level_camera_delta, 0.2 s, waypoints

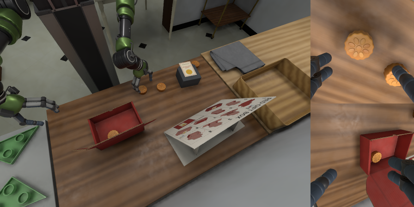R -413 523 215, 50 86 5, 74 -46 49, 77, tips 0 -48 145, 12 47 146, -12 46 147. L -42 661 475, 13 99 -12, 68 0 73, 91, tips 0 55 146, 12 -54 147, -12 -53 147. Base. Camera 736, 3 88 47, 100 -3 0

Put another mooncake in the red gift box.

R500500500500500500501t500500500i500500500m500501500 L496500500500500500501t500500500i500499500m500499500 B500500500
